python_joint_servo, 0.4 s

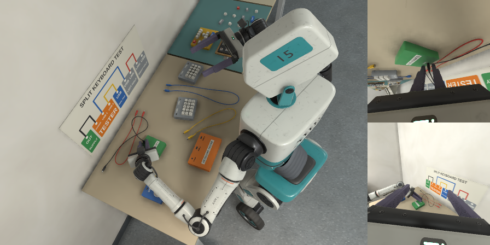R joints 70 16 -30 128 -116 77 28, 397 79 1204, 41 89 -20, 91 -42 -5, 128. L joints -14 52 30 108 -96 64 147, 487 423 851, 70 -38 -60, 48 88 0, 22. Torso joints 273. Base. Camera -163 544 2017, 43 -25 -87, -69 -71 -14
right.servo_j([1.219, 0.273, -0.519, 2.230, -2.021, 1.339, 0.497])
right.gripper.move(0.128)
left.servo_j([-0.252, 0.914, 0.516, 1.886, -1.668, 1.116, 2.565])
left.gripper.move(0.022)
torso.move(0.273)
base.move(0.000, 0.000, 0.000)

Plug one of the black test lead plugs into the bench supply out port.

left.servo_j([-0.168, 1.092, 0.435, 1.935, -1.795, 1.088, 2.490])
left.gripper.move(0.030)
